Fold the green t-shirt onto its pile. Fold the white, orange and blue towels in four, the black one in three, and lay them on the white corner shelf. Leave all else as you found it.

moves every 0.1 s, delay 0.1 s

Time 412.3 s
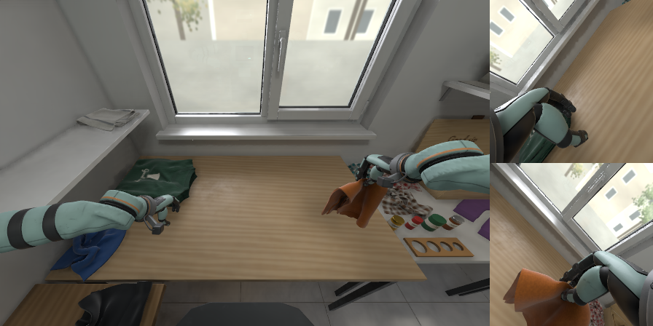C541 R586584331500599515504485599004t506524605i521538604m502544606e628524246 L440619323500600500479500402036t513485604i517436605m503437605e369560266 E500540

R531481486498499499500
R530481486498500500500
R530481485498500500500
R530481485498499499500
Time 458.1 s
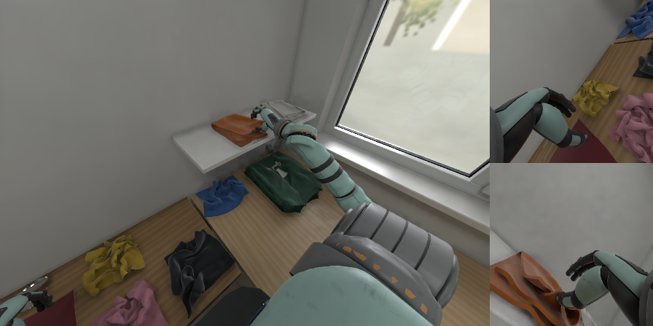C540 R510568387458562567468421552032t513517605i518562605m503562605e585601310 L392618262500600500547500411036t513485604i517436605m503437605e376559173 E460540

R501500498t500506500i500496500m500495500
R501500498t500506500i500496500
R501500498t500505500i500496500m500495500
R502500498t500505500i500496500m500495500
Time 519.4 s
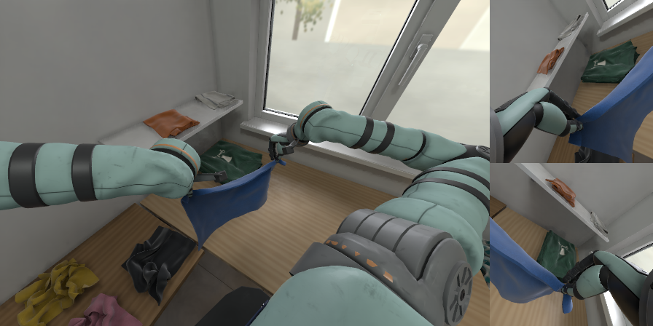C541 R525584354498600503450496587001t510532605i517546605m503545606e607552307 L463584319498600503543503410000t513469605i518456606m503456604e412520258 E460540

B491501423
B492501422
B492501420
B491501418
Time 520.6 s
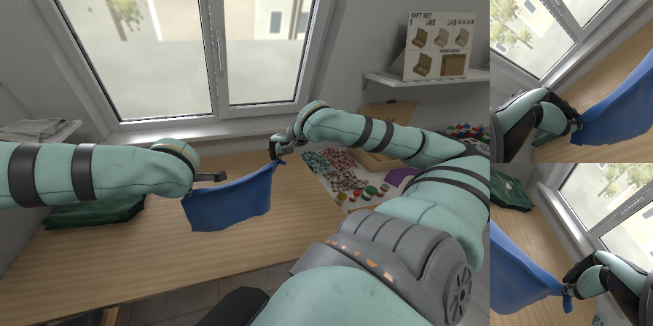C540 R525584355498600503450497587000t509532605i517545605m504545606e607551308 L462584320498600503543504410000t514469605i518456606m504457604e412520259 E460540

B493500434
B493500438
B494501443
B494501448
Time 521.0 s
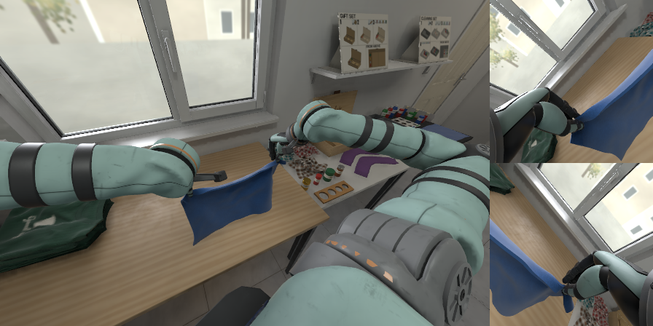C540 R525584355498600503450497587000t509532605i517545605m504545606e607552308 L463584320498600503543504410000t515469605i518456606m504458604e412520259 E460540

Rt506520492 B495500453
B496500459
B496501465
B496500471
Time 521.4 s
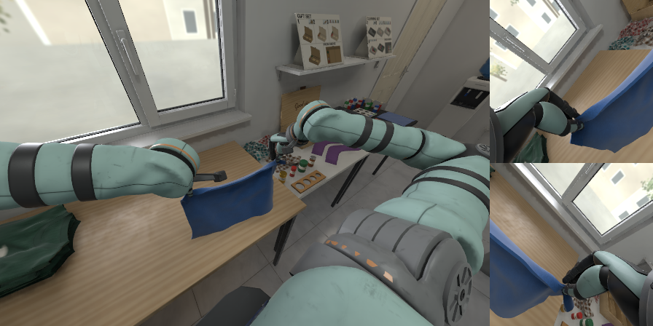C540 R525584355498600503450496587000t508532605i517545605m504546606e607551309 L462584320498600503543504410000t515469605i518456606m504458604e412520259 E460540

B497500478
B499500485
B499500492
hold
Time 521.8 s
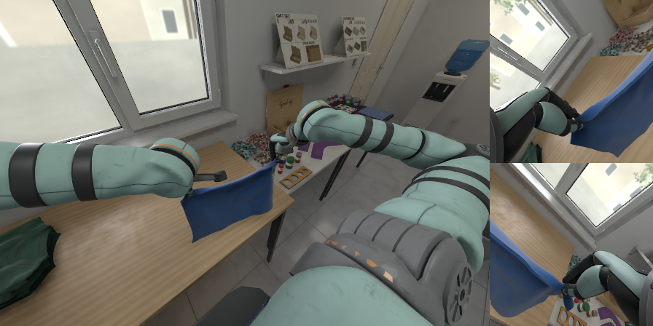C540 R525584355498600503450496587000t508532605i517545605m504546606e606552309 L462584320498600503543504410000t515469605i518456606m504458604e411520259 E460540

hold
hold
hold
hold
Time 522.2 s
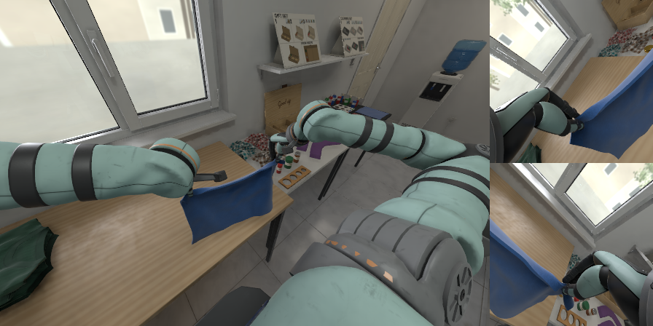C540 R525584355498600503450497587000t508532605i517545605m504546606e607551308 L463584320498600503543504410000t515469605i518456606m504458604e412520259 E460540

hold
E513500
E541500
E574500
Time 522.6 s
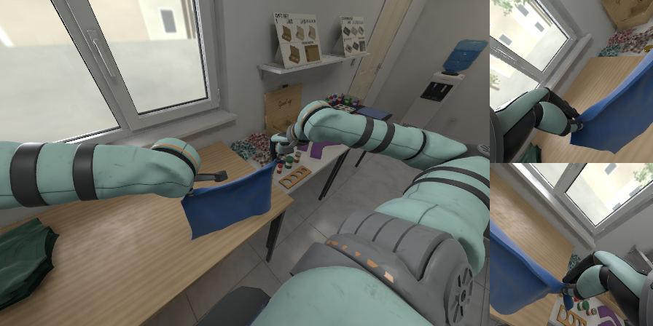C540 R527584354498600503451497587000t508532605i517545605m504546606e608552307 L464584320498600503542504409000t515469605i518456606m504458604e412520260 E461540

E601500
E614500
E609500
E586500
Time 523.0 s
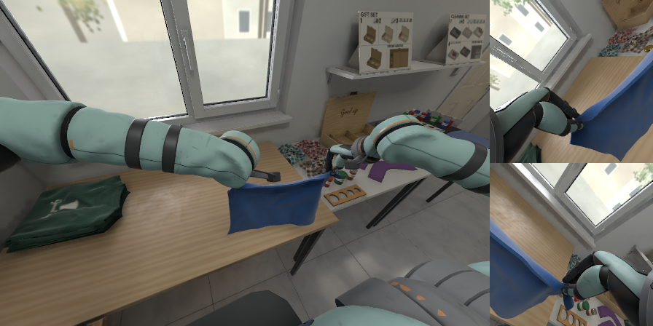C541 R572584335500600503488497599000t508532605i517545605m504546606e629551260 L500584327500600504505504400000t515469605i518456606m504458604e430520290 E483540

E551500
hold
hold
hold
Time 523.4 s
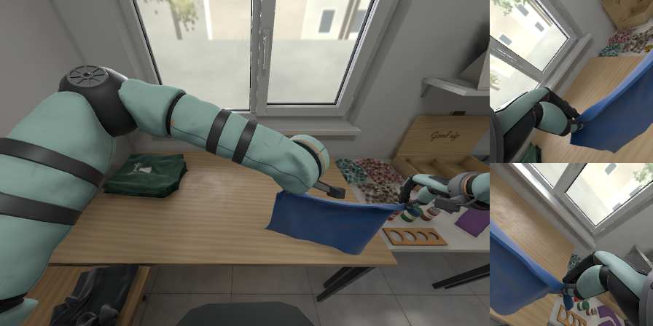C541 R599584309501600503517497599000t508532605i517545605m504546606e633551221 L529584322501600504476504403000t515469605i518456606m504458604e451520307 E499540

hold
hold
hold
hold
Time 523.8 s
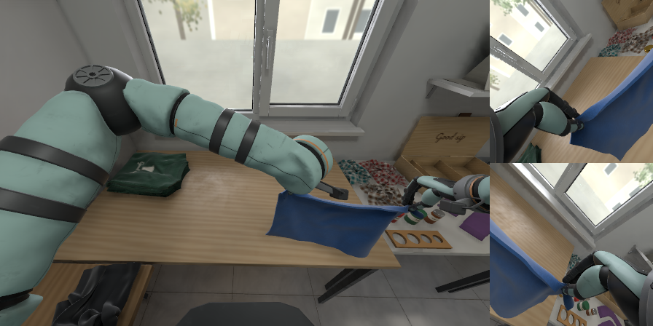C541 R600584308501600503518497598000t508532605i517545605m504546606e633551220 L529584322501600504475504403000t515469605i518456606m504458604e451520307 E500540

R493499501 L492500500500499500500
R485501504500499500500 L485501501
R478502507500498500500 L478502502500498500500
R473503509500498500500 L472504503499497500500
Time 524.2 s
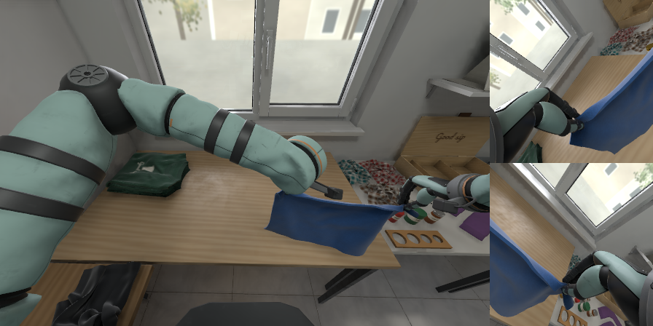C541 R597585309501600503517497598000t508532605i517545605m504546606e632549223 L526584322501600504476504403000t515469605i518456606m504458604e448520308 E500540

R468504511499497500500 L466505504499496500500
R464504513499497501500 L463505504499495500500
R463504513500497501500 L462505504499495500500
R464505512500497500500 L462506504499496501500
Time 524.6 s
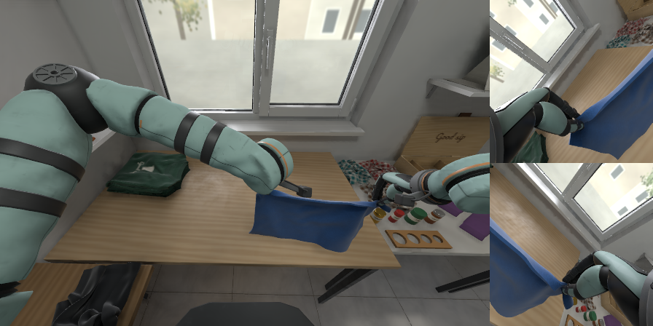C541 R584587315501600502513498599000t508532605i517545605m504546606e630531236 L513587324501600503482503402000t515469605i518456606m504458604e437520308 E500540

R463505512500497501500e466454540 L462506504499496501500
R463505513500497501500e465467540 L462505504499495500500
R463505513500497501500 L463505504499495500500
R464505512500497501500e469487535 L463505504499496501500
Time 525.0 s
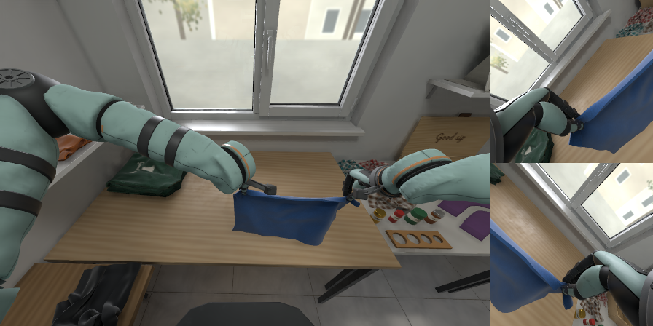C541 R569590321501600501509499600000t508532605i517545605m504546606e616510254 L496590326501600501489501401000t515469605i518456606m504458604e423521306 E500540

R467505511500497501500e476497530 L466505504500496501500
R471504510500497501500e483503526 L471504503500497501500
R478502507500498501500e489506520 L478503502499497501500
R484501505500498501500e492504513 L485501501
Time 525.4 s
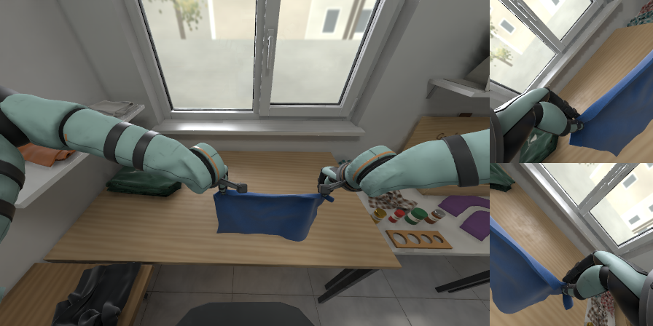C541 R554593326501600500505500600000t509532605i517545605m504546606e604507268 L482593329500600501495501400000t515469605i518456606m504458604e410524302 E500540

R492500502 L492500499
hold
hold
hold
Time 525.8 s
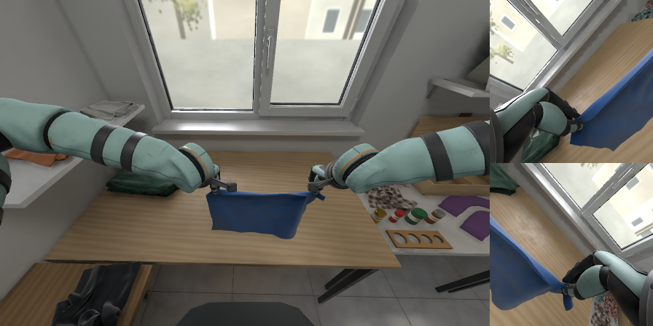C541 R550593328500600500503500600000t509532605i517545605m504545606e602508271 L477593329500600500496500400000t515469605i518456606m504458604e406524301 E500540

R500499499 L500499499
hold
L500499499
L500499499
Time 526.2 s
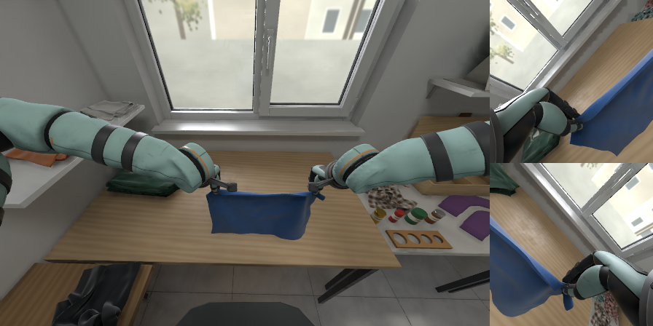C541 R550594328500600500503500600000t509532605i517545605m504545606e602508271 L477594329500600500496500400000t515469605i518456606m504458604e406524301 E500540

L500499499
hold
hold
hold
